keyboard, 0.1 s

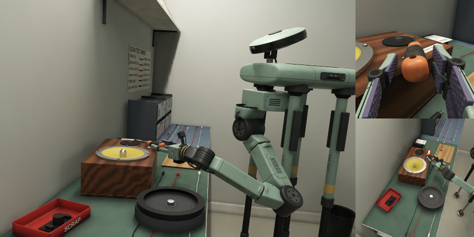R -57 321 1266, -71 3 70, 70 1 71, 50. Base. Camera 462, 1 15 99, 100 -7 0

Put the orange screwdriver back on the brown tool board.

> d1 r14 s2 k1 l1
